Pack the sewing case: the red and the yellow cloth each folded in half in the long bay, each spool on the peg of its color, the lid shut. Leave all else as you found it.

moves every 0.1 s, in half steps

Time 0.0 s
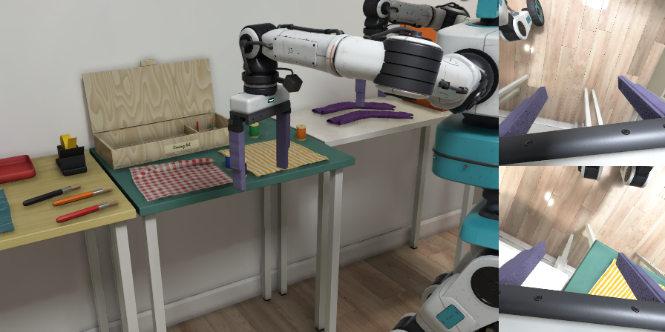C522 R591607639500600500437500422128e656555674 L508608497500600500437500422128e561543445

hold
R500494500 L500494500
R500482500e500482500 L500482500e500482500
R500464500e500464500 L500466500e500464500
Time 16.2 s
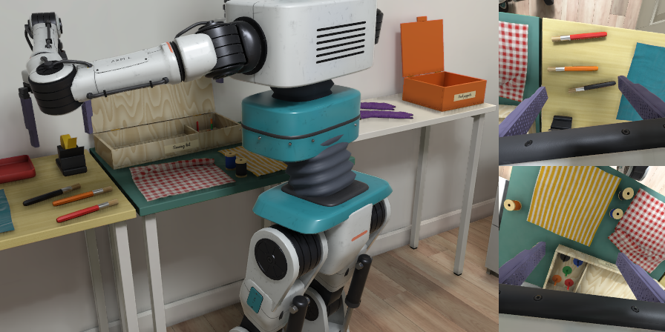C522 R492590645500600500429500430128e562537673 L387607561500600500429500430128e413559495

B503500479
B502500486
R498500499 L499500497
hold
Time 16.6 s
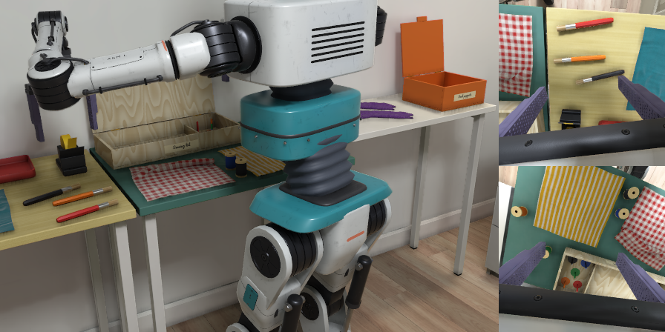C522 R497590649500600500425500434128e567537673 L387607570500600500425500434128e410559501

hold
hold
hold
R493508492500512500460 L509504505500512500460
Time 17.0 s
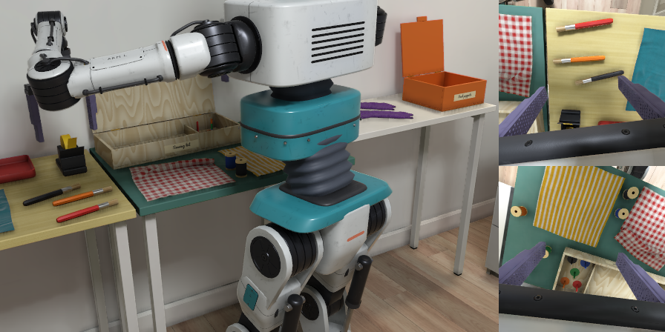C522 R497590649500600500425500434128e566537673 L387607569500600500425500434128e410559501

R488518480500526500460 L519510511500526500460
R481532469500544500460 L530518519500544500460
R474542460500558500500 L539522524500558500500
R471546454500562500500 L544524525500564500460
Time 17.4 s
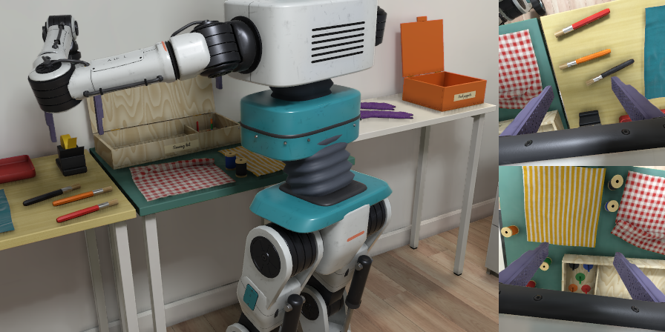C522 R493596642501600500408501460107e561539672 L393610573500600500408500460094e410561502

R471544454499564502460 L543524526500564500460
R471544454499564502460 L544524527500564500460
R471546454500564500460 L544524527500564500460
R471546454500564500460 L545524526500562500460
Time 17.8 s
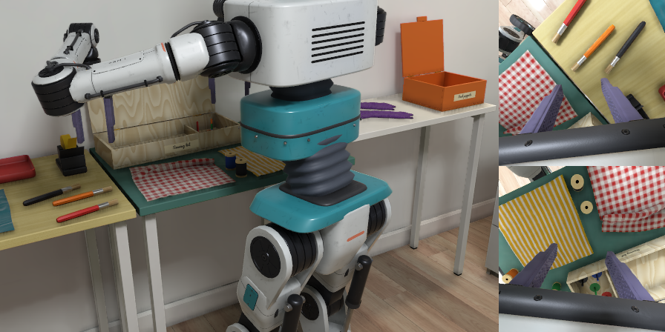C522 R487605633500600500400500501087e551542670 L402615578500600500400500502069e410564506

R471544454499566502460 L544524525501562498500
R473544455499566502480e460516485 L544524527501564498500
R473544455500564500500e458514481 L544524527500564500500
R471546454500564500500 L544526527500564500500
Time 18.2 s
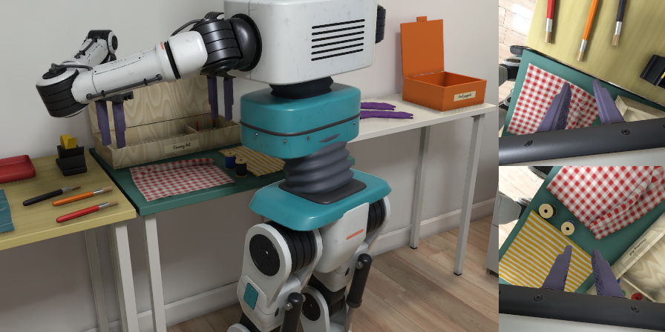C522 R480616622501600500415501553036e541546666 L413621585500600500416500554040e410566511

R471548454499564502500 L543528526500562500500
R475556454501560503500 L545536523500560500500
R479568456502554501500 L545552518500554500500e505518516
R488576464500538500500 L535566508500536500500e506520506
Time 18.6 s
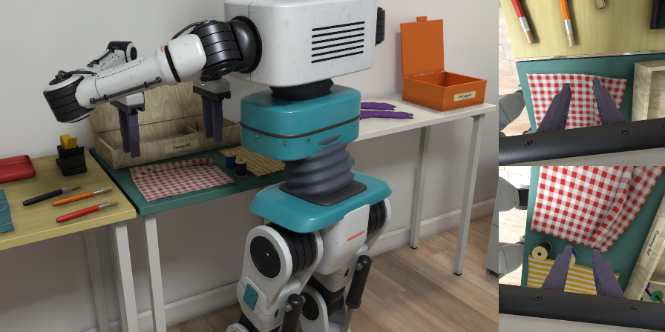C522 R475628612501600500447500585036e532553660 L422629590500600500447500585040e411570516

R497576473499520502500 L526570499501518498500e507522495
R502560485 L517556494
R504538493 L507536495
R502518497 L504518497500500500500
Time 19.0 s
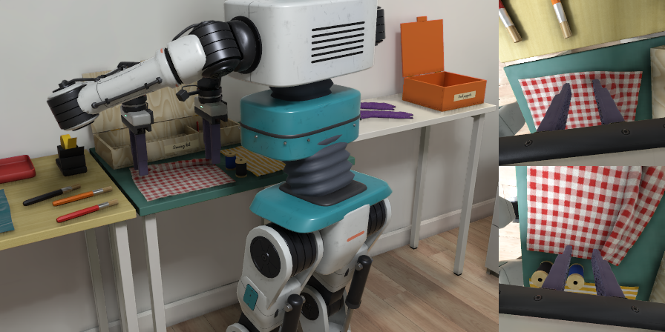C522 R474641608500600500455500589036e530560657 L426641589500600500455500589040e412574515

hold
L500500500
hold
R499502502
R499510502 L500508500
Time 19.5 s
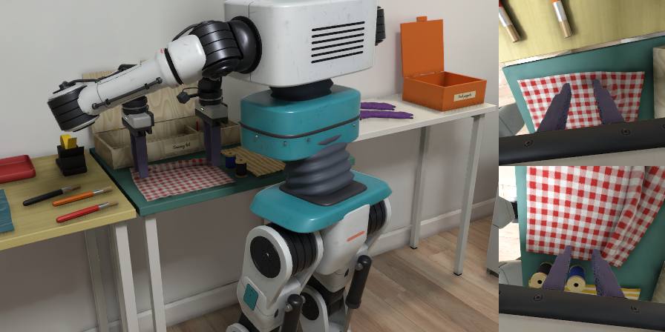C522 R474642608500600500455500589036e530561657 L426642589500600500455500589040e413575515

R501520503 L502518501
R497524505 L503528502
R494524510 L503532502502500501500
R491518516 L502528501
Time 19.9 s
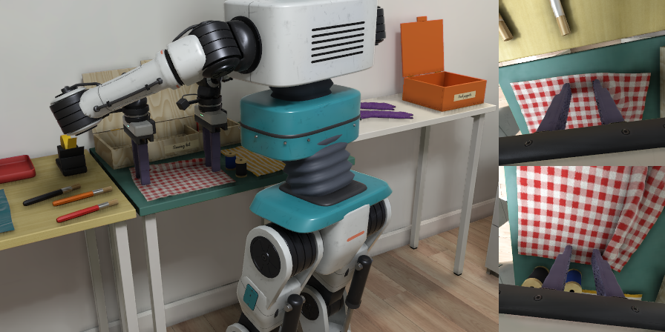C522 R474647610500600500455500589036e530563657 L427648589500600500455500589040e413577515

R491510520 L500516500
R494508515 L499508502
R496512507500502500484 L499508502500500500490
R499508502 L497508501500500500490
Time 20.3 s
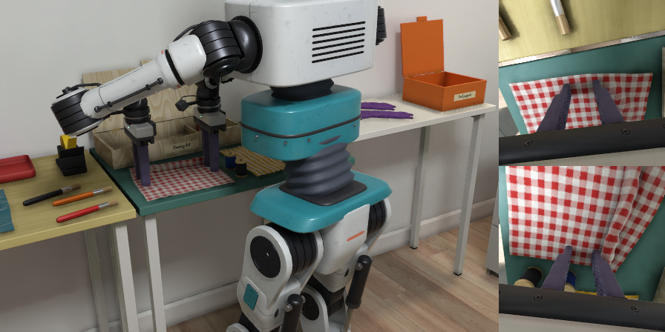C522 R473649612500600500455500589036e530564657 L427649589500600500455500589040e414577515

R501508503500500500490 L497508501500500500490
R501508503500500500490 L496508500
R503508504500500500490 L496508500500500500490
R503508504500500500490 L497508498500500500490
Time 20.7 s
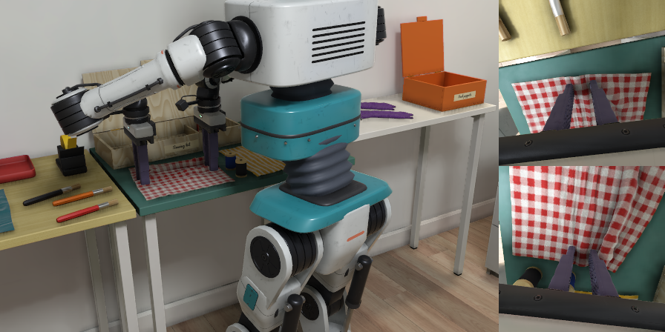C522 R472649612499600500455500589025e531564657 L427649589500600500455500589022e414577515

R503508502501500498490 L497508498500500500490
R503508502501500498490 L497508498500500500490
R501508503500500500492 L497508498500500500490
R501508503500500500492 L497508498500500500494
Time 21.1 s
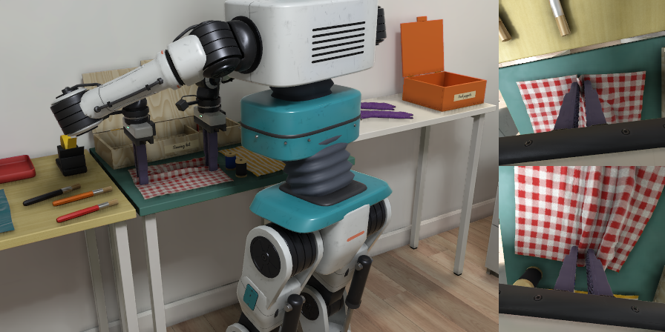C522 R473649612500600500455500589014e531564657 L427649589500600500455500589003e414577515

R503508502501500498492 L498508499500500500495
hold
hold
R503496504500500500500 L497496501
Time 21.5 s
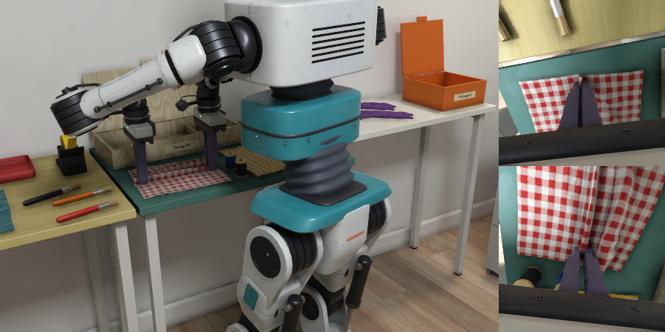C522 R473648612500600500455500589008e530564657 L427648589500600500455500589003e414577515

R502478505 L496478503
R497444505502500501500 L495444504502500501500
R497414505503500502500 L495414504503500502500
R498394508504500500500 L494394506503500502500
